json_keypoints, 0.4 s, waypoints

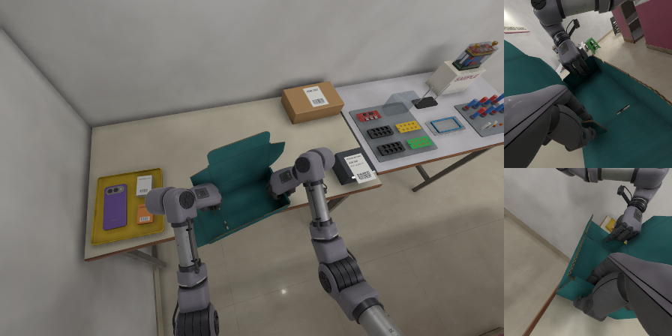R 617 -140 853, 4 -7 -100, -2 100 -7, 7, tips 24 33 124, 21 53 122, 5 56 121, -12 58 116, -28 42 55. L 623 101 859, 7 -10 -99, -21 97 -11, 0, tips 14 -39 123, 21 -50 125, 5 -46 62, -12 -43 56, -28 -40 50. Base. Camera 342 78 1634, 45 -16 -88, -24 -97 5
{"right": {"points": [612.0, -131.4, 972.8, 617.0, -152.8, 854.1, 616.6, -126.3, 852.3], "thumb": [24.3, 32.8, 124.1], "index": [21.0, 52.8, 122.5], "middle": [5.0, 55.8, 120.9], "ring": [-11.9, 58.3, 116.2], "little": [-28.0, 41.7, 54.6]}, "left": {"points": [615.3, 112.5, 978.3, 621.4, 110.6, 858.1, 625.6, 91.2, 860.3], "thumb": [14.1, -39.2, 123.2], "index": [20.6, -49.7, 125.3], "middle": [5.0, -45.7, 62.0], "ring": [-11.8, -43.4, 55.5], "little": [-27.7, -39.8, 50.3]}, "base": [0.0, 0.0, 0.000]}

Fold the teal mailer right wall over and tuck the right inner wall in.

{"right": {"points": [614.0, -132.8, 950.9, 613.6, -151.3, 831.9, 613.6, -131.3, 830.5], "thumb": [25.4, 49.7, 118.8], "index": [21.0, 47.3, 119.8], "middle": [5.0, 50.3, 118.0], "ring": [-11.0, 52.0, 113.3], "little": [-28.0, 41.6, 57.3]}, "left": {"points": [615.5, 113.4, 972.4, 619.5, 111.5, 852.0, 623.8, 91.6, 854.2], "thumb": [22.1, -60.2, 114.2], "index": [19.6, -32.5, 117.3], "middle": [5.0, -44.7, 62.9], "ring": [-11.6, -43.5, 55.5], "little": [-27.5, -39.9, 50.3]}, "base": [0.1, 0.0, 0.000]}
